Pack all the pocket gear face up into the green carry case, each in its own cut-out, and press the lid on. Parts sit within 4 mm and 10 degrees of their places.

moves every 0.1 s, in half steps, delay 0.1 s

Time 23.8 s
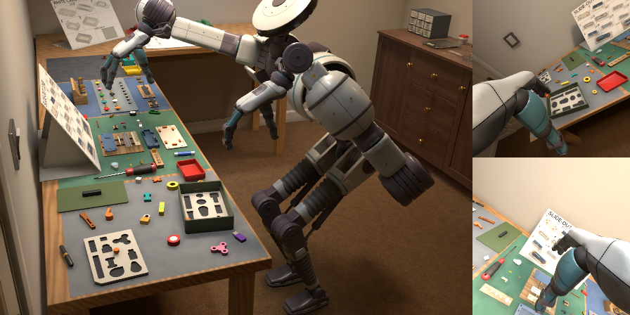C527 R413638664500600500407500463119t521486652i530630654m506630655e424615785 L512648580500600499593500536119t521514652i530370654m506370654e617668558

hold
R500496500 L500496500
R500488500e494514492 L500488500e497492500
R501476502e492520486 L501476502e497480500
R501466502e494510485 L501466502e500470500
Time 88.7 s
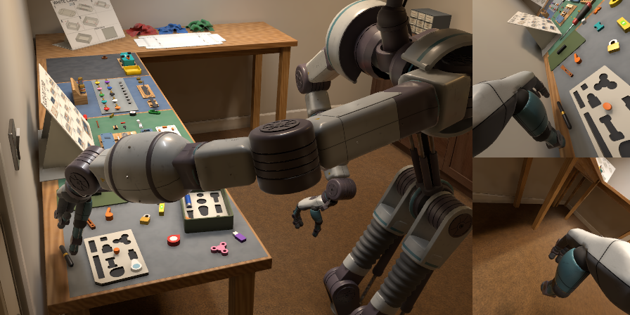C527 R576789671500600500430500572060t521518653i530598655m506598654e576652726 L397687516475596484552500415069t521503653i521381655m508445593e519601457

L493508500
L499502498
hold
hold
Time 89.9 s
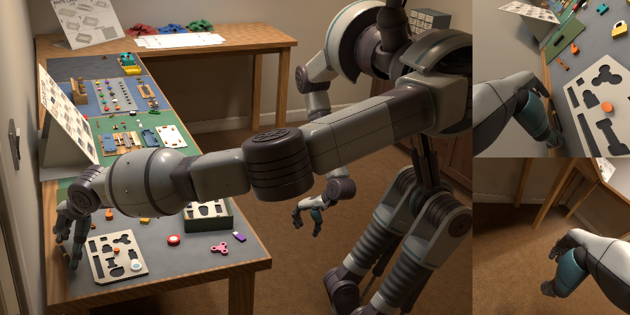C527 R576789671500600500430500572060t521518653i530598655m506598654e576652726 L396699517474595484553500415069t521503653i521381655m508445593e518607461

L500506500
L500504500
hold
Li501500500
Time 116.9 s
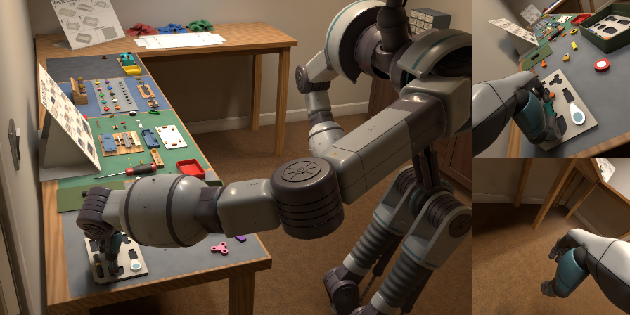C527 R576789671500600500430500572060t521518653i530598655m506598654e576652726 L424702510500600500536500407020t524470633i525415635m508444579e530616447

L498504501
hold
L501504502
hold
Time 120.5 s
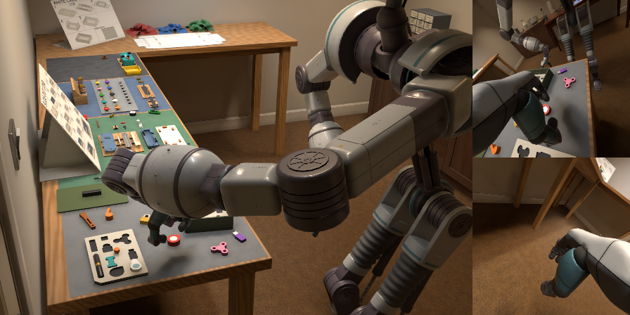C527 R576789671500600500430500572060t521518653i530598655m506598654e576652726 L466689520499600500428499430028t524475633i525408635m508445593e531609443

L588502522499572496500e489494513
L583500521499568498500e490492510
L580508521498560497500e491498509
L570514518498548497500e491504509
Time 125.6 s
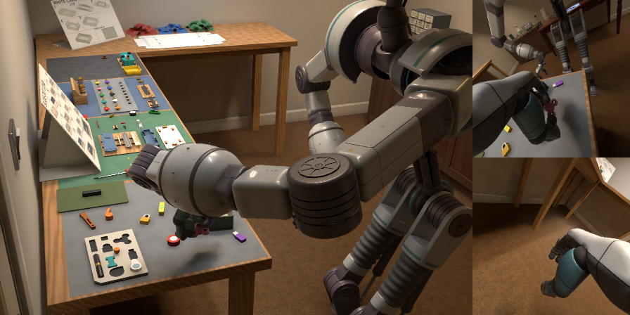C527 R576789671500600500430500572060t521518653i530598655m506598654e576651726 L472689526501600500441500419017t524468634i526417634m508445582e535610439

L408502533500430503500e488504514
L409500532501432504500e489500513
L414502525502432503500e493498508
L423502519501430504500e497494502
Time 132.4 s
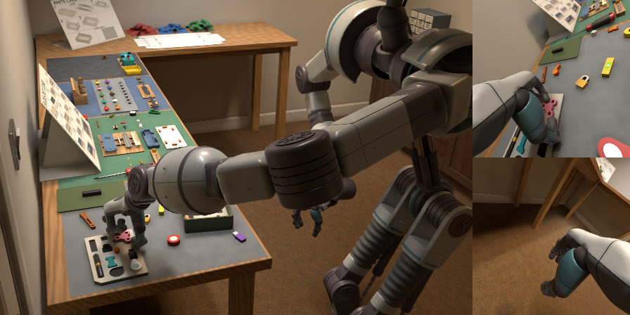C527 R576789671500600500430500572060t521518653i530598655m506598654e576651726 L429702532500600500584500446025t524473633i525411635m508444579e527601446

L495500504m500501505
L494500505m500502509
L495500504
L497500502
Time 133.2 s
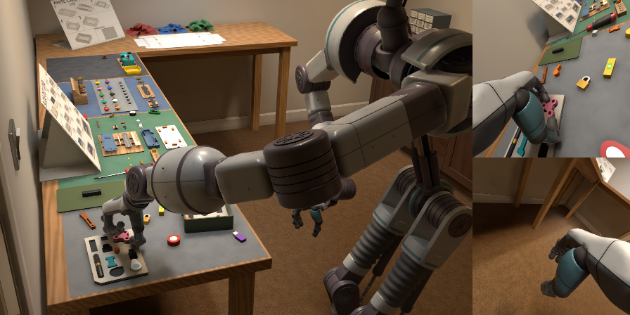C527 R576789671500600500430500572060t521518653i530598655m506598654e576651726 L429702532500600500584501446023t524472633i525411635m508446589e527602446

hold
hold
Lm500500501
Lm500500501
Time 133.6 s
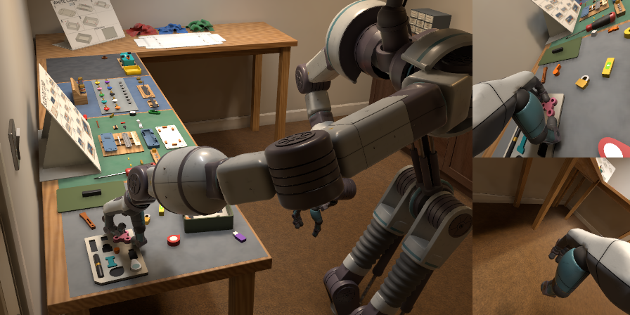C527 R576789671500600500430500572060t521518653i530598655m506598654e576651726 L429702532500600500584500446023t524472633i525411635m508446592e527602446

Lm500500501
Lm500500501
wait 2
L502500499
L502502499t500497500i500503500
Lt500495500i500505500
hold
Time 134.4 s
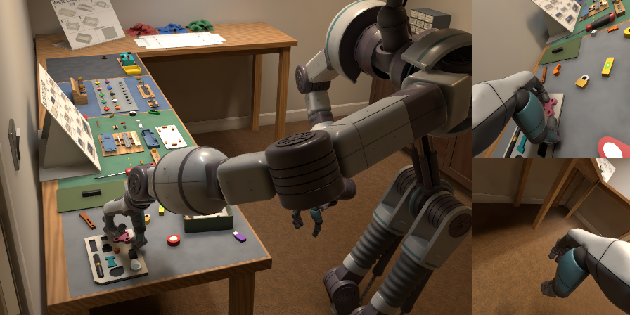C527 R576789671500600500430500572060t521518653i530598655m506598654e576651726 L429702532500600500584501446020t524470633i525414635m508446593e527602446

Lt500497500i500499500
Li500498500
Lt500499500
Lt500502500i500502500
Lt500500499i500504499m500500497
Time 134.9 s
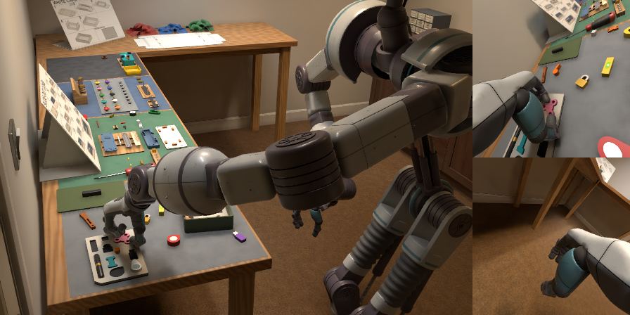C527 R576789671500600500430500572060t521518653i530598655m506598654e576651726 L429702532500600500584501446017t524467633i525414635m508446593e527602446

Lm500501496
Lt500498499i500503499m500500496
Lm500500496
Li500502500m500500496
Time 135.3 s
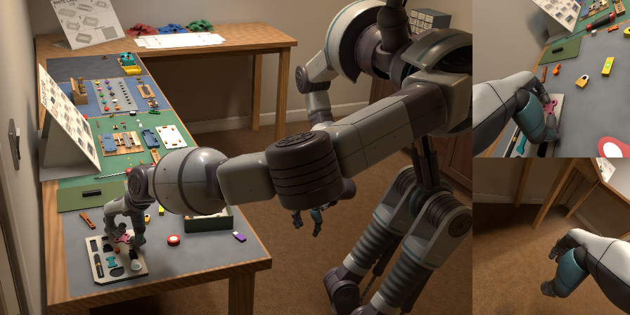C527 R576789671500600500430500572060t521518653i530598655m506598654e576651726 L429702532500600500584500446016t524468633i526417634m508446588e527602446

Lm500500496
Li500503500m500499497
L499500498
hold
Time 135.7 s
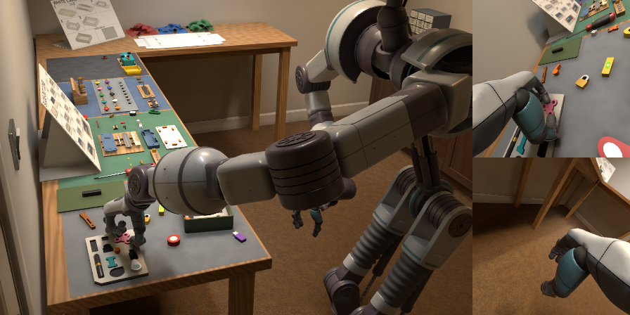C527 R576789671500600500430500572060t521518653i530598655m506598654e576651726 L429702532500600500584501446016t524467633i526417635m508445584e527602446

L499500496499500498500
hold
Lt500499500i500502500
Lt500499500i500501500
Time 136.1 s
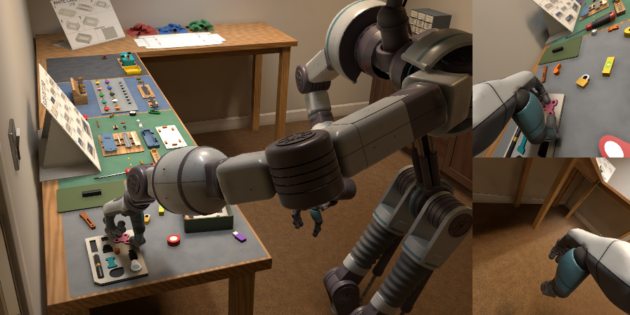C527 R576789671500600500430500572060t521518653i530598655m506598654e576651726 L429702532500600500584500446016t524468633i526417635m508445583e527601446

L500500500t500501500i500499500
hold
Lt500502500i500498500
Lt500503500i499496500m500500503
Lt500504500i499495500m500501506
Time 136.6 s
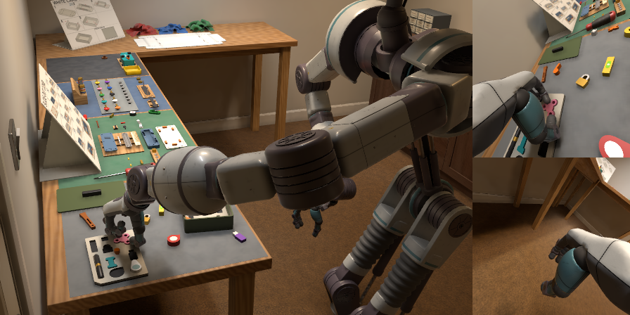C527 R576789671500600500430500572060t521518653i530598655m506598654e576651726 L429702532500600500584500446018t524469633i525415635m508445583e527601446

Lm500500507
Lm500500505
hold
hold
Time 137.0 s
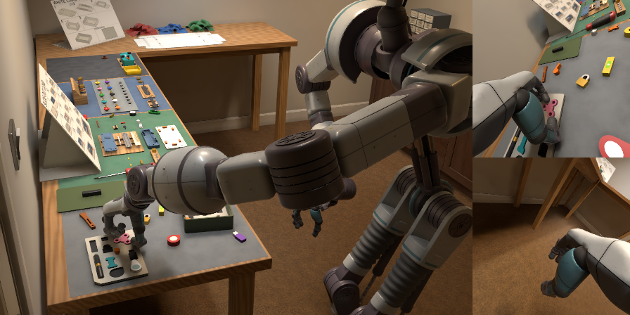C527 R576789671500600500430500572060t521518653i530598655m506598654e576651726 L429702532500600500584500446024t524473633i525411635m508446591e527601446

hold
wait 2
L500480500m500500501e500482497
L500460503e501470494
L505440516500492500500m500500501e501464494
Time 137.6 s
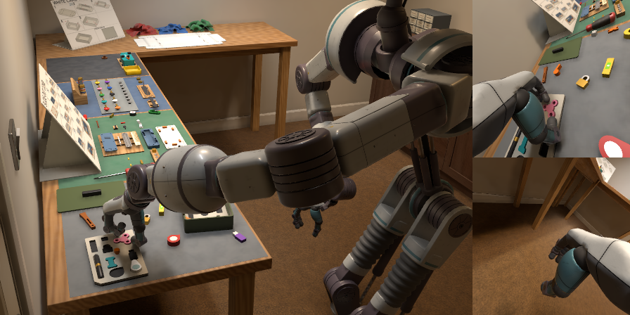C527 R576789671500600500430500572060t521518653i530598655m506598654e576651726 L429698532500600500584500446024t524473633i525411635m508446592e527598445

L516442538500482500500t500498500i500502500m500500501e499478498
L528458572500470500500t500499500i500501500e493520510
L536486593500460500500t501497499i501503499m500500498e481548529
L534508594500460500500t500499500i500502500m500500501e473550542
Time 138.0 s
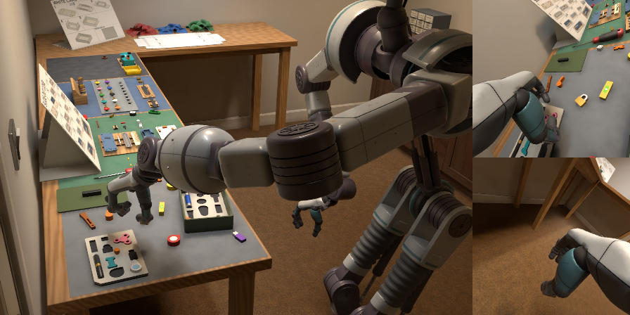C527 R576789671500600500430500572060t521518653i530598655m506598654e576652726 L434690544501600500593499464022t524471633i525412635m508446592e526600447

L526512580500470503500t500501500i500501500m500500501e471536546
L517520554498482501500t500499500i500502500m500500499e479528535
L512524531t500499500i500501500m500499500e487520522
L504514512500498500500t500499500m500500501
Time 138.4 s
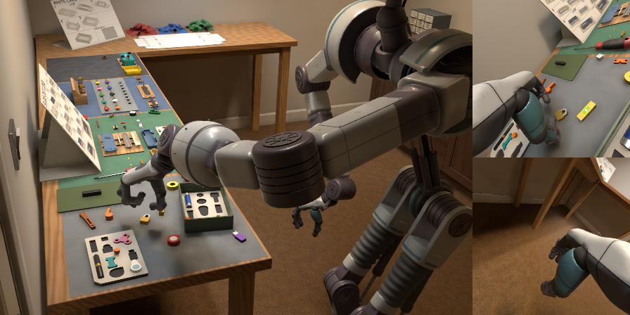C527 R576789671500600500430500572060t521518653i530598655m506598654e576652726 L438693556500600500598500478019t524470633i525415635m508445592e521606455

L502508503t500498499i500503499m500500498
Lt500500501i500501500m500501500
Lt500499500i500499500
Lm500500502
Li500499500
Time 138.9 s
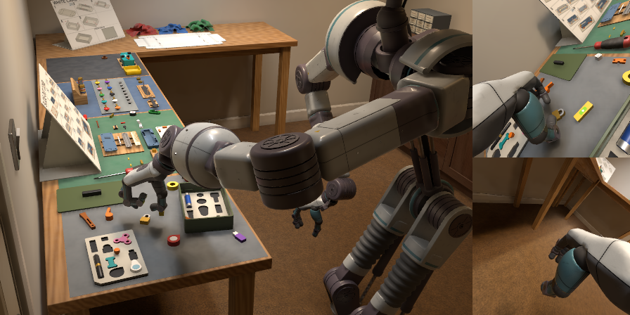C527 R576789671500600500430500572060t521518653i530598655m506598654e576652726 L438694557500600500598500478018t524468633i525415635m508446593e521607455

L500504500
L502520499
L500536497500498500500
L500544497
L500540500e500522507
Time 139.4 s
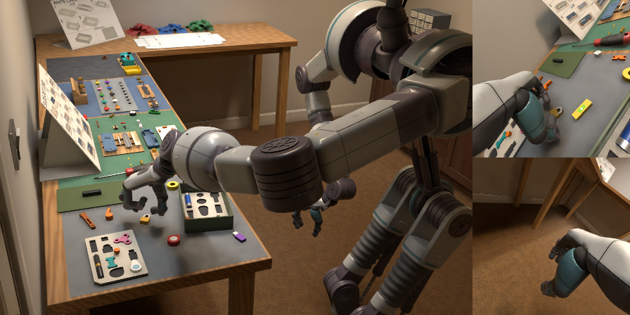C527 R576789671500600500430500572060t521518653i530598655m506598654e576652726 L438699556500600500598500479018t524468633i525415635m508446593e521611456

L501532502e500514507
L500518500
L499510498
L500508500
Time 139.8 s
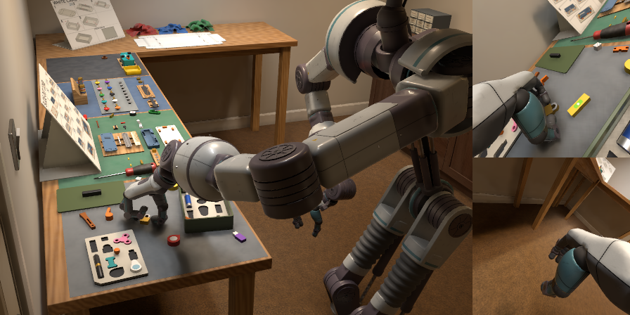C527 R576789671500600500430500572060t521518653i530598655m506598654e576651726 L438704557500600500598500479018t524468633i525415635m508446593e521613457

hold
Li500500501
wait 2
L502500499
L502496499i500499502
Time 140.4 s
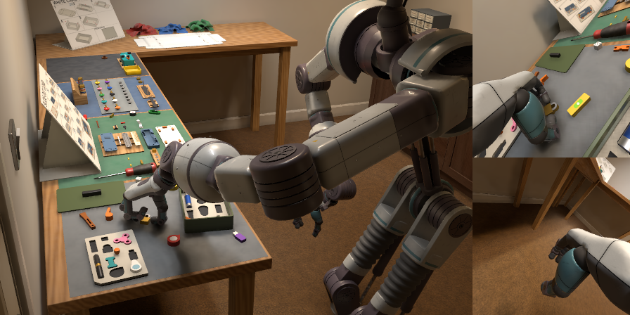C527 R576789671500600500430500572060t521518653i530598655m506598654e576651726 L438704557500600500598500480017t524468633i526415634m508446593e521614457

L499496498
Li499499501
L499500498
L499502498
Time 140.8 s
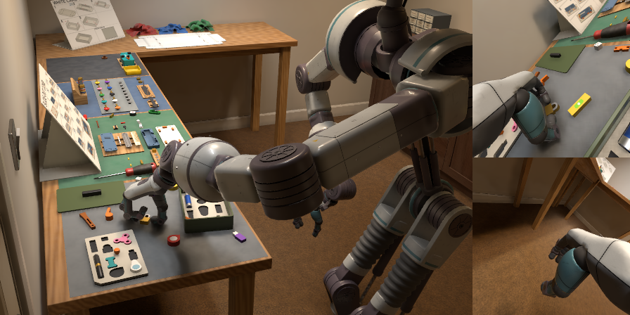C527 R576789671500600500430500572060t521518653i530598655m506598654e576651726 L438704556500600500598500479018t524468633i525414636m508446593e521613457

Lt500497500i501505499
Lt500496500i501506499
Li501506499
Lt500497500i501505500
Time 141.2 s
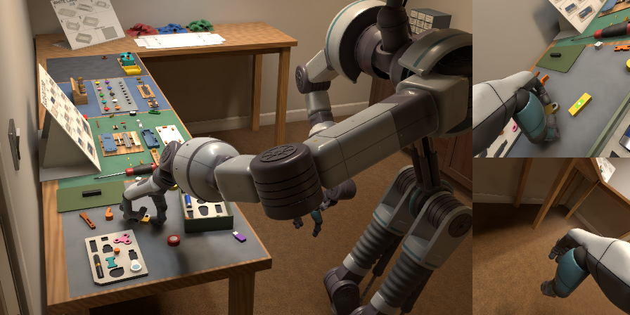C527 R576789671500600500430500572060t521518653i530598655m506598654e576651726 L438704556500600500598500479013t524465633i526419635m508446593e521613457

Li501505500
Li501505500
Lt500501500i500501499m500500499
Lt500499499i500502498m500500496
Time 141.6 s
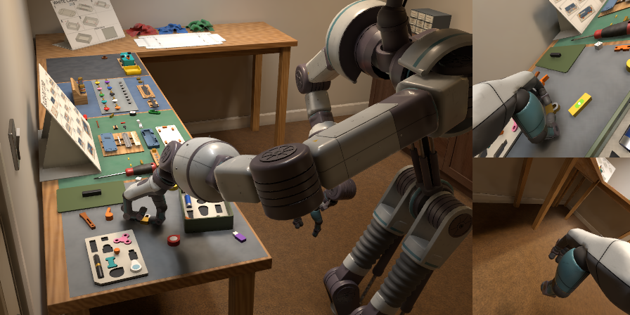C527 R576789671500600500430500572060t521518653i530598655m506598654e576651726 L438704556500600500598500479009t524464633i527423636m508446593e521613457

Lt501498498
Lt500495499i500504499m500500496
Lt500496499m500500496
Lm500500496
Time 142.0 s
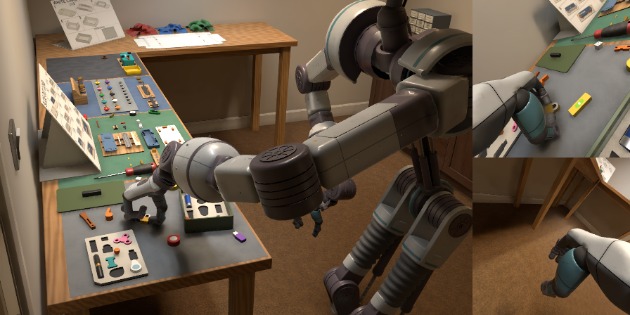C527 R576789671500600500430500572060t521518653i530598655m506598654e576651726 L438704556500600500598500479009t524464633i526423635m508446588e521613457

Lm500500496
Lm500500496
hold
L500488500m500500496
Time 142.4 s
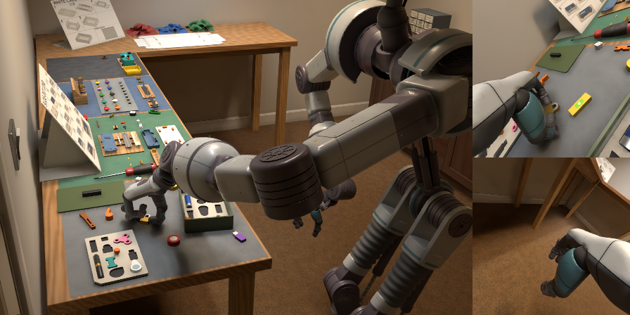C527 R576789671500600500430500572060t521518653i530598655m506598654e576651726 L438704556500600500598500479009t524464633i526423635m509445584e521613457

L500470500
L502446493e502464486
L510430483i501504498m500499498e508452474
L520434456500498500500e526454454
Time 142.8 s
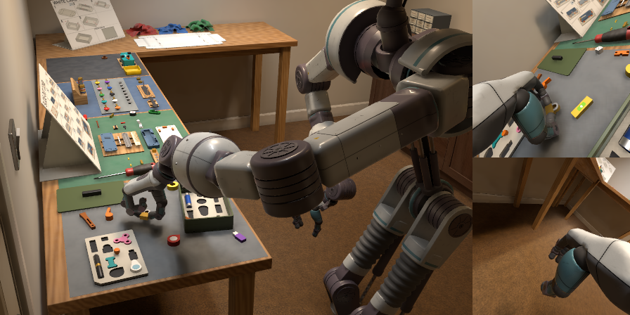C527 R576789671500600500430500572060t521518653i530598655m506598654e576651726 L438697555500600500598500479009t524464633i526423635m509445580e522607454

L531464420500496500500e546472431
L519488397502486499500e552488432
L490500391502468499500e539500454
L450496408500452500500e510504490
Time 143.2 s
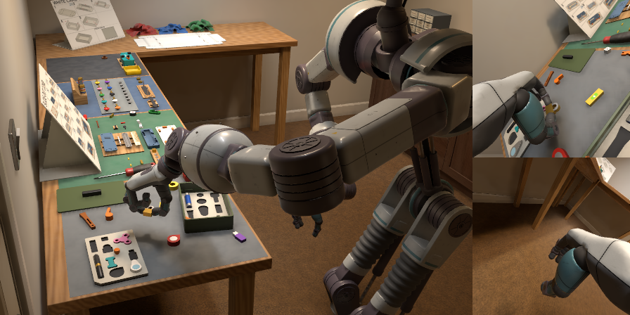C527 R576789671500600500430500572060t521518653i530598655m506598654e576651726 L443690539500600500599500487009t524464633i527424635m509444579e532604441

L420500435499442498500e477510527
L409506457499442498500e459516550
L416516467498450501500e459518555
L437524474497466502500e467518546
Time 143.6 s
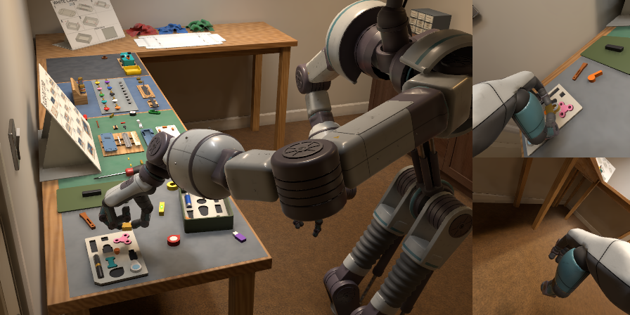C527 R576789671500600500430500572060t521518653i530598655m506598654e576651726 L427690525501600501597499525009t524464633i527424635m509444579e526607448

L461526484497482502500
L480522493
L492512499
hold
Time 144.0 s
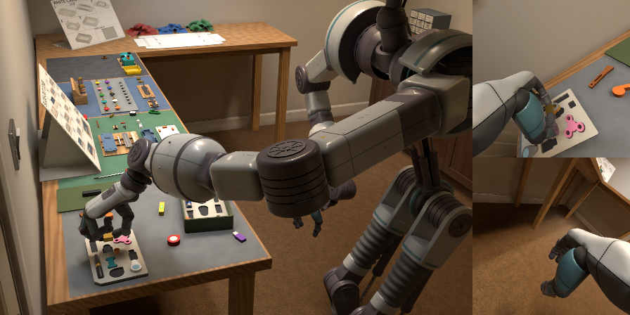C527 R576789671500600500430500572060t521518653i530598655m506598654e576652726 L420695522500600500593500536009t524464633i527424635m509444579e523609452

L500502503
hold
hold
L499518498500496500500
